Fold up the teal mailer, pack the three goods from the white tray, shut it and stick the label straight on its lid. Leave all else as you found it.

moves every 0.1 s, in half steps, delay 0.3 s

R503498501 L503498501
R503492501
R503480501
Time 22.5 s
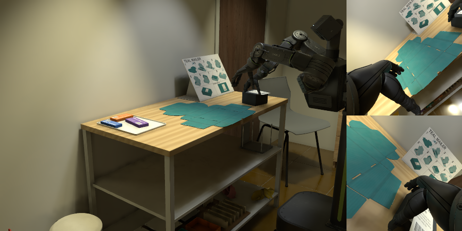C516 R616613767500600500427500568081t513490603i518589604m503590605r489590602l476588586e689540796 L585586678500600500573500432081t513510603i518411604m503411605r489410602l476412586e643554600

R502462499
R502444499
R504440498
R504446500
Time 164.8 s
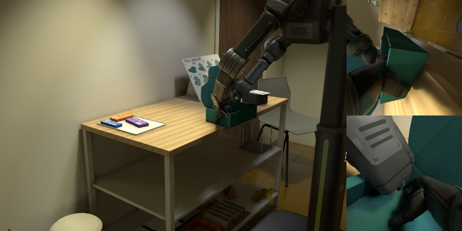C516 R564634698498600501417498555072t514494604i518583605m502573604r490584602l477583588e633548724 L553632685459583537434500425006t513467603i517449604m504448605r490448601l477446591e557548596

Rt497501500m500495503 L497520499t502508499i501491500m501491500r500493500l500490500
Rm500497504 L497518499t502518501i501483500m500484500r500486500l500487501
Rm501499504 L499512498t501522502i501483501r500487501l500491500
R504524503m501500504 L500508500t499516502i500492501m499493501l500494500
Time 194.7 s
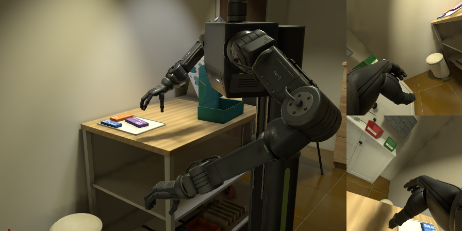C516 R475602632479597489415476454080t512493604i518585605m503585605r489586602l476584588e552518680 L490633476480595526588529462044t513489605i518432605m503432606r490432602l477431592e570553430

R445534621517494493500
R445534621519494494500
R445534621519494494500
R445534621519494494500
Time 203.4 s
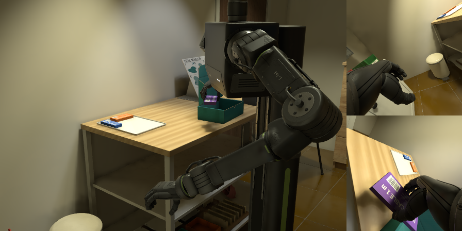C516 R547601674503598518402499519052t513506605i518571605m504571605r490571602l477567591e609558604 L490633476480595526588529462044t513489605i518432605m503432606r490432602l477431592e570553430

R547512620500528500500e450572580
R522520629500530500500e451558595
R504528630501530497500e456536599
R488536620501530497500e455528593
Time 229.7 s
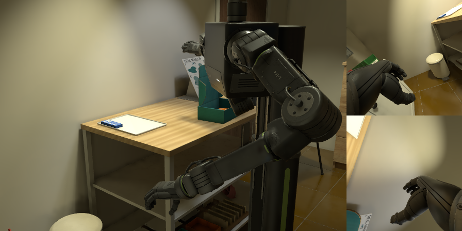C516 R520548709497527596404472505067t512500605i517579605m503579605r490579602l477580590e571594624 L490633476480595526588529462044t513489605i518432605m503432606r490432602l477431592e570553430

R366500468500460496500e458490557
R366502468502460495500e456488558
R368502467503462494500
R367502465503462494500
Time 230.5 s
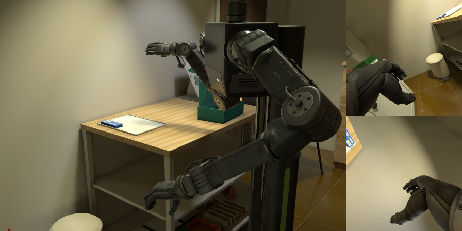C516 R474549698458526587410478463067t512500605i517579605m503579605r490579602l477580590e558592642 L490633476480595526588529462044t513489605i518432605m503432606r490432602l477431592e570553430

R366500468505464493500
R368500467505464493500
R372504469505464493500
R382512471501466490500
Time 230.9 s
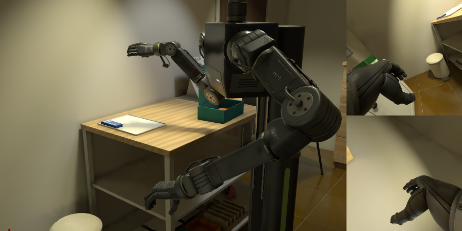C516 R450549692441526577419482444067t512500605i517579605m503579605r490579602l477580590e547587653 L490633477480595526588529462044t513489605i518432605m503432606r490432602l477431592e570553430

R406534478494472485500
R432562484488480477500
R462592493482488471500
R483612498478494464500e485494501
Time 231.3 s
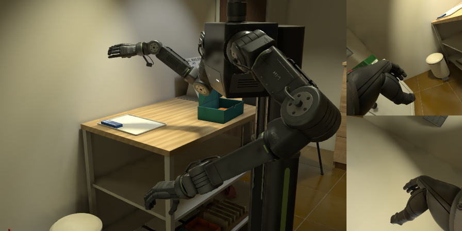C516 R427549686428526564432487428067t512500605i517579605m503579605r490579602l477580590e536577663 L490633477480595526588529462044t513489605i518432605m503432606r490432602l477431592e570553430

R496626500474498460500
R500630500473500458500
R499630503473500458500
R499630503473500458500
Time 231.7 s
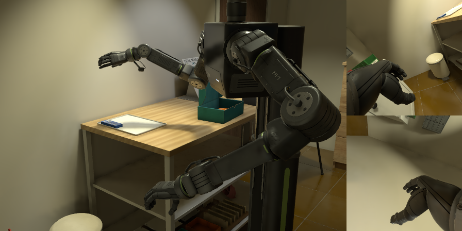C516 R418563684428543554437491423067t512500605i517579605m503579605r490579602l477580590e531572667 L490633477480595526588529462044t513489605i518432605m503432606r490432602l477431592e570553430

R499630503473500458500
R501630502473500458500
R499626503474500460500
R499616503477500462500
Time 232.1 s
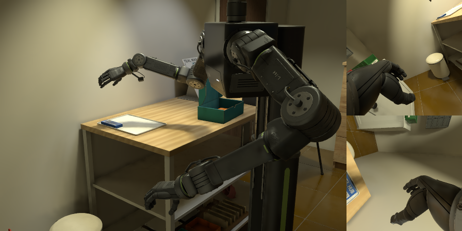C516 R418587684441567545435494424067t512500605i517579605m503579605r490579602l477580590e527572666 L490633477480595526588529462044t513489605i518432605m503432606r490432602l477431592e570553430

R500592500482500471500
R502564499487500480500
R502534499492500489500
hold
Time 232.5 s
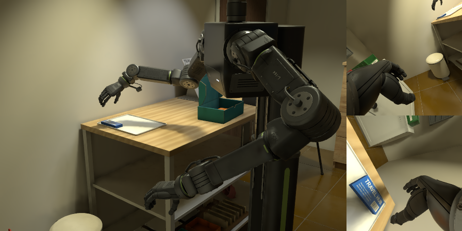C516 R418610684460585533434498425067t512500605i517579605m503579605r490579602l477580590e518572664 L490633477480595526588529462044t513489605i518432605m503432606r490432602l477431592e570553430

hold
hold
hold
hold
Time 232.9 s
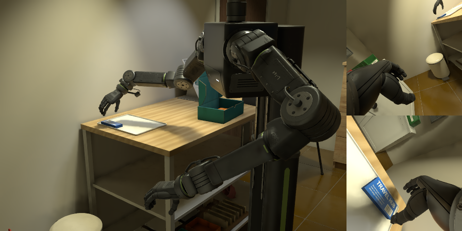C516 R418618684468591527434499425067t512500605i517579605m503579605r490579602l477580590e512572662 L490633477480595526588529462044t513489605i518432605m503432606r490432602l477431592e570553430

hold
R504498500
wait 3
R505518497t500501500i500497500m500497500r500498500
R506538494t500504500i500495500m500495500r500496500l500498501
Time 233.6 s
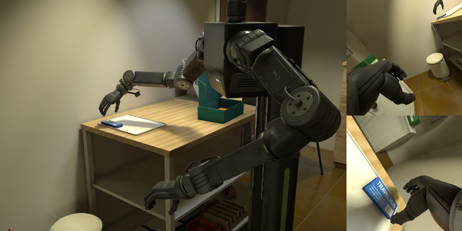C516 R418618684468591527434500425067t512500605i517579605m503579605r490579602l477580590e513572662 L490633477480595526588529462044t513489605i518432605m503432606r490432602l477431592e570553430

R508560493r500496500
R508566493502502499500t500503500l500497501
R507556496i500498500l500497501
R505538497t501509500i500494500m500497499
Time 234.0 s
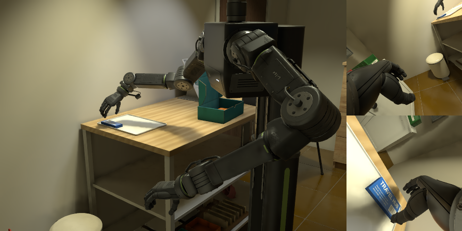C516 R419622683468591527434500425061t512502605i517576605m503576605r490576602l477580590e513573661 L490633477480595526588529462044t513489605i518432605m503432606r490432602l477431592e570553430

R502518499t501500500i500499500m500499500
Rt500507500i500497500m500498500
Rt500497499i501503500m500501500
Ri501504500m500501500
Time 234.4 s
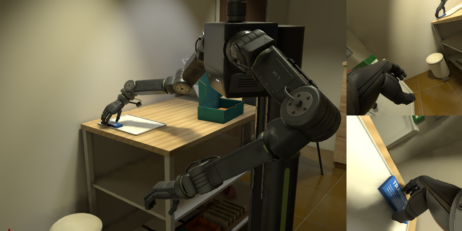C516 R419631683469591528434500425052t513507605i517571605m503573605r490575602l477576591e511576658 L490633477480595526588529462044t513489605i518432605m503432606r490432602l477431592e570553430

Rt500496500
Rt500503500i501498500m500497500r500498500l500496501
Rt500510500i501491500m500491500r500492500l500490501
Rt500512500i501489500m500488500r500489500l500487500
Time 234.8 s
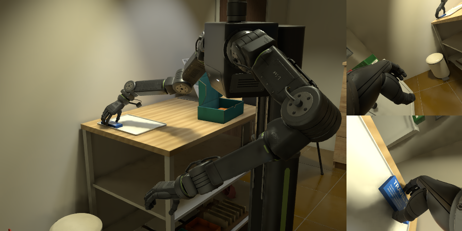C516 R419632683468591528434500425054t513506604i517572605m503574605r490575602l477576591e511576657 L490633476480595526588529462044t513489605i518432605m503432606r490432602l477431592e570553430

Rt500502500i500498500m500499500r500492500l500494500
Rt500507499i500496499m500501499
Rt501516497i500493499m500499499
Rt501520496i500489499m500496499
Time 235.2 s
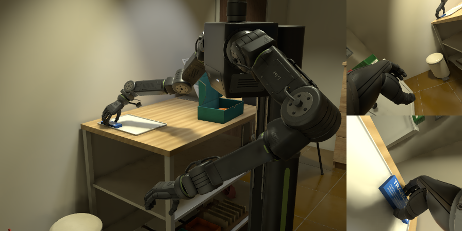C516 R419632682468591528434500425042t513512605i517567605m503566606r490566602l477565592e511576657 L490633476480595526588529462044t513489605i518432605m503432606r490432602l477431592e570553430

R503498501t501517497
R503494501t501518496i500484498m500492499r500496500l500497500
R503476501m500491499l500496500
R504452503501500502500
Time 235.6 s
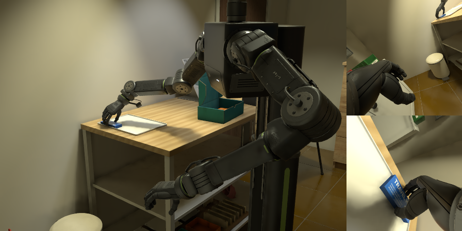C516 R419632682468591528434500425040t513516604i517568605m503568605r490565602l477566592e511576657 L490633476480595526588529462044t513489605i518432605m503432606r490432602l477431592e570553430

R508418502504500507500t501515497i500486498m501495499
R515394506509502513500t501512498i500488499m501498500
R523376505514504522500t501514498
R529368507520506528500t501516497i499487498m500497500
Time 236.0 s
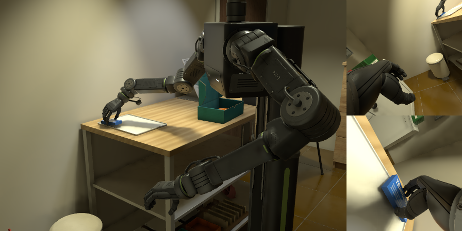C516 R419627683468590529434500425038t513515604i518567605m503565605r490561602l477562592e512575659 L489633477480595526588529462044t513489605i518432605m503432606r490432602l477431592e570553430

R534366509523506533500t502518496i499485497m500496499e584490525
R535364510525506537500t502519495e576498514
R536366512525506537500
R536366512525508537500
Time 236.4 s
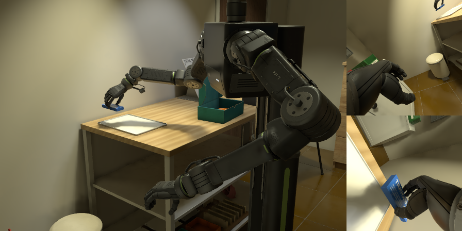C516 R423606684458583538432499427038t512515604i518567606m503565605r490561602l477562592e524572665 L490633477480595526588529462044t513489605i518432605m503432606r490432602l477431592e570553430

R536366512525508537500
R534366513525508537500
R535368515526508536500
R538372516526510536500
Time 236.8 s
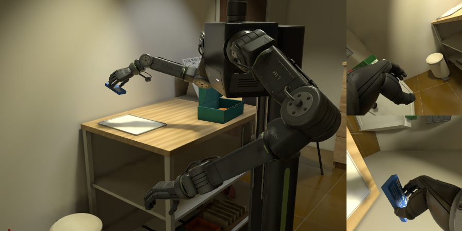C516 R428583686444566550430494429038t513516604i518567605m503565605r490561602l477562592e536572667 L490633477480595526588529462044t513489605i518432605m503432606r490432602l477431592e570553430

R550390521523512531500
R566412526518516524500
R589444534511522517500
R609468541506528511500
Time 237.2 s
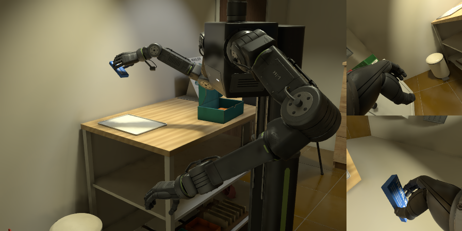C516 R434560689435545562428490432038t513516604i518567605m503565605r490561602l477562592e542573666 L490633477480595526588529462044t513489605i518432605m503432606r490432602l477431592e570553430

R623488547503532505500
R630496550501534502500e562536450
R630500550498536501500t503519496
R630502550498536501500
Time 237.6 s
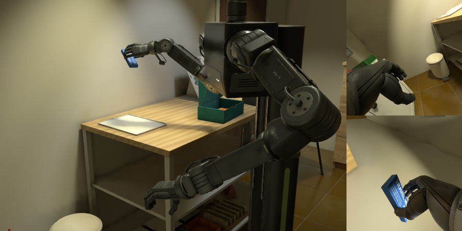C516 R449550695440535572421487440038t513516604i518567605m503565605r490561602l477562592e550577662 L490633477480595526588529462044t513489605i518432605m503432606r490432602l477431592e570553430

R628502551498536501500
R630500550498534501500
R630500550498534501500
R630502548500534500500
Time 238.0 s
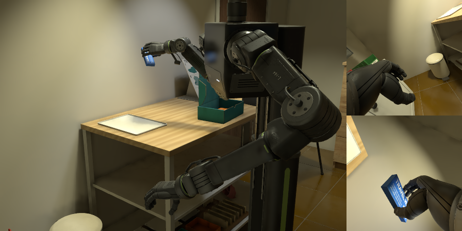C516 R471550703455534582411486457038t514515604i518567605m503565605r490561602l477562592e560582654 L490633477480595526588529462044t513489605i518432605m503432606r490432602l477431592e570553430

R632502538500536500500e544512447
R632502526500536500500e541512441
R635502509499536498500e542512434
R635502497499536498500e543510429
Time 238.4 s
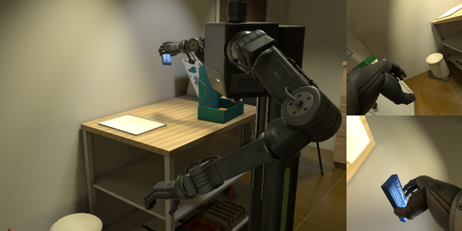C516 R493550711471535589404485475038t514515604i518567605m503565605r490561602l477562592e570584646 L490633477480595526588529462044t513489605i518432605m503432606r490432602l477431592e570553430

R637502489499536498500e543508424
R638502486499536498500e540506423
R637502485499536498500
R637502485501536497500
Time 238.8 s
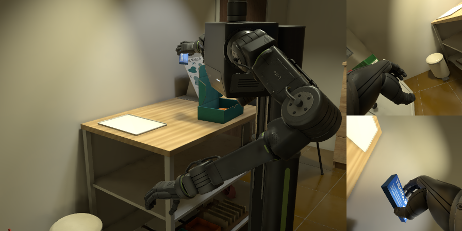C516 R517550713490535593401485495038t514515604i518567605m503565605r490561602l477562592e578586635 L490633476480595526588529462044t513489605i518432605m503432606r490432602l477431592e570553430

R636502487501536497500e516508432
R636502487498536496500e483526448
R632506488496536497500e452540469
R626514489495534498500e447538481
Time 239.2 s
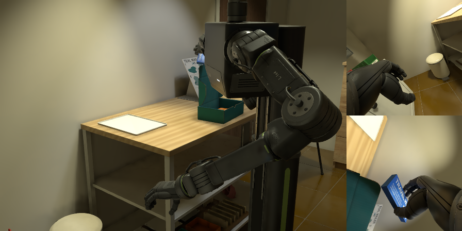C516 R541550710509534593402486515038t514515604i518567605m503565605r490561602l477562592e585586622 L490633476480595526588529462044t513489605i518432605m503432606r490432602l477431592e570553430

R609534491488530502500e450534491
R591554492478524505500e466524491
R570576494465518512500e470518496
R552592495458514514500e481510494
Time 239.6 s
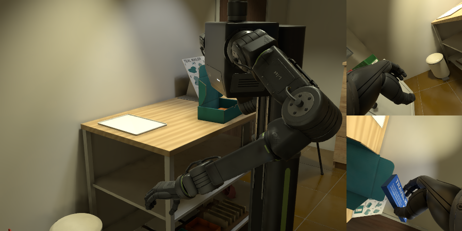C516 R563550707527535589407487534038t514515604i518567605m503565605r490561602l477562592e580591615 L490633476480595526588529462044t513489605i518432605m503432606r490432602l477431592e570553430

R542600498454512516500e488506495
R538604498454510516500
R538602498454510516500e520492487
R538602498454510516500e534484484
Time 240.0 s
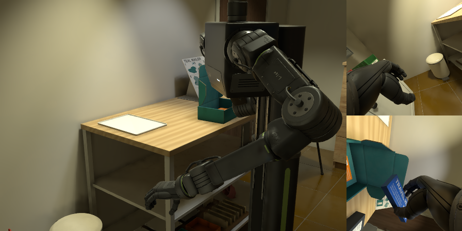C516 R575564706533553578411489545038t514515604i518567605m503565605r490561602l477562592e575594614 L490633476480595526588529462044t513489605i518432605m503432606r490432602l477431592e570553430

R538602498454510516500e542478486
R534600500455508518500e542474493
R520592507458508516500e532478505
R497578520466506514500e516486521
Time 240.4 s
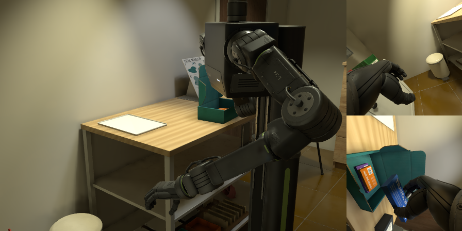C516 R582582705531575559415494553038t514515604i518567605m503565605r490561602l477562592e577593612 L490633476480595526588529462044t513489605i518432605m503432606r490432602l477431592e570553430

R460556540477504508500e507490535
R427536558t501519496i498485497m501496499e514482542
R406522569496502500500e526472547
R400514568e529466553
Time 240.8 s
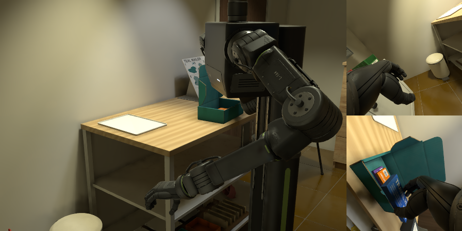C516 R584598706525589538418499557038t514515604i518567605m503565605r490561602l477562592e583590612 L490633476480595526588529462044t513489605i518432605m503432606r490432602l477431592e570553430

R416510555501500502500e517474548
R438506541
R465502524
hold
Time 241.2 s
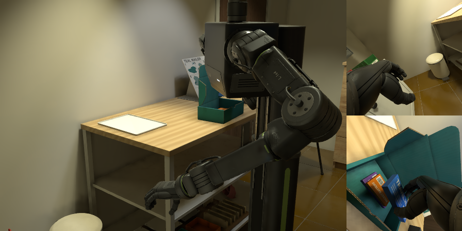C516 R570602717525591534419501558038t514515604i517567605m504565605r490561602l477562592e586586620 L490633476480595526588529462044t513489605i518432605m503432606r490432602l477431592e570553430

Rt500513498i499489499m501498500
hold
hold
hold
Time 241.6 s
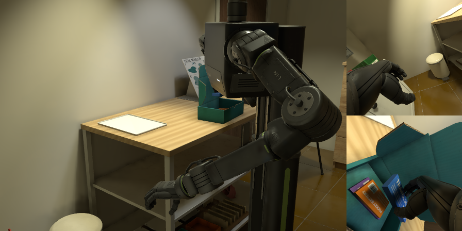C516 R564603721525591534418500558038t514515604i517567605m504565605r490561602l477562592e586584625 L490633477480595526588529462044t513489605i518432605m503432606r490432602l477431592e570553430

hold
R496502500
hold
hold
hold
